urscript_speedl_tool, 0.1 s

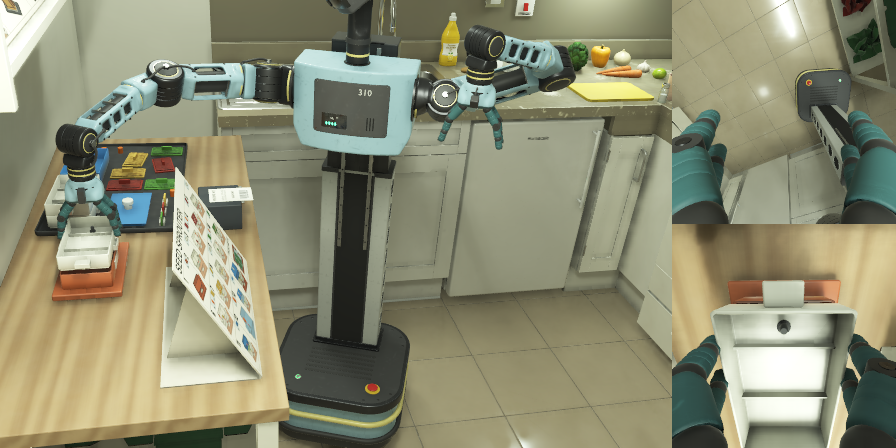R -541 828 1411, 0 100 -1, 98 0 18, 109, tips 19 -62 132, 19 62 131, -19 62 131, -19 -62 131. L 340 602 1511, 0 100 0, -96 0 27, 112, tips 19 66 131, 19 -66 131, -19 -66 131, -19 66 131. Base. Camera 927, 2 49 87, 100 -4 0

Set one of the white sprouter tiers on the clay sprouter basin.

speedl(in_tool([0.000, 0.000, 0.000, 0.00, 0.00, 0.00]), a=5) # right
rq_move(41) # right
set_thumb([0.000, 0.000, 0.000]) # right
set_index([0.000, 0.000, 0.000]) # right
set_middle([0.000, 0.000, 0.000]) # right
set_ring([0.000, 0.000, 0.000]) # right
speedl(in_tool([0.000, 0.000, 0.000, 0.00, 0.00, 0.00]), a=5) # left
rq_move(0) # left
set_thumb([0.000, 0.000, 0.000]) # left
set_index([0.000, 0.000, 0.000]) # left
set_middle([0.000, 0.000, 0.000]) # left
set_ring([0.000, 0.000, 0.000]) # left
set_base([0.000, 0.000, 0.00])
